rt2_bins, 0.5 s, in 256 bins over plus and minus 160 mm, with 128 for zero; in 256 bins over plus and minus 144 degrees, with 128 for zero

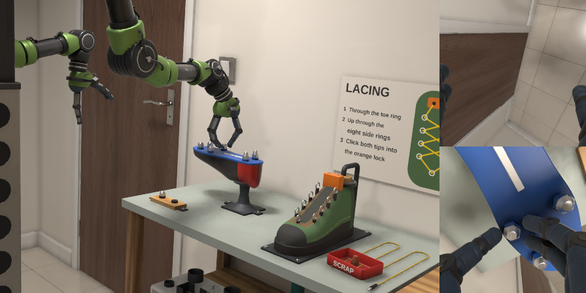R 605 -149 966, -1 -1 -100, -92 39 1, 22, tips 0 -20 145, 12 19 147, -12 20 146. L 362 264 1037, 53 8 -85, -84 -13 -53, 126, tips 0 75 145, 12 -74 147, -12 -74 147. Base. Camera -590 -1384 1287, 68 71 -19, 73 -68 6

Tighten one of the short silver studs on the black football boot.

0 129 128 128 128 128 131 210 128 128 128 128 128 128 128 128 128 128 128 128 128 128 128 0 128 128 128 128 128 128 128 128 128 128 128 128
